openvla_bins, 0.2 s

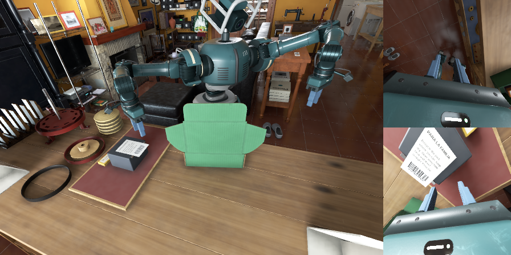R -225 12 810, 11 81 57, -64 -39 67, 52. L 537 -114 835, 6 80 59, -81 39 -44, 32. Base. Camera 1450, -6 -80 -59

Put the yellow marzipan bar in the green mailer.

82 139 120 124 101 108 120 128 128 128 128 128 128 74 128 128 128
